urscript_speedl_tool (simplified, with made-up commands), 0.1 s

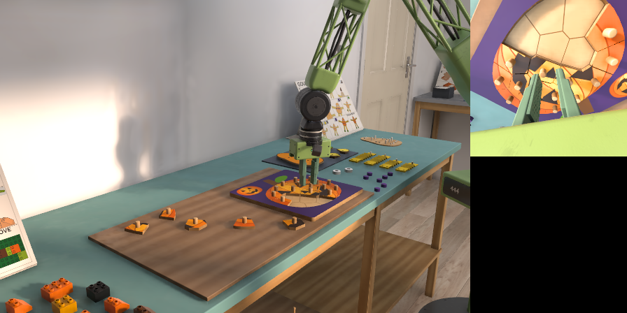R 216 449 1263, -1 100 0, -95 -1 -32, 25. Base. Camera 497, 0 28 96, 100 0 0

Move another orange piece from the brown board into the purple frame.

speedl(in_tool([0.049, 0.192, -0.001, 0.00, 0.00, -0.08]), a=5)
rq_move(194)
set_base([0.000, 0.000, 0.00])
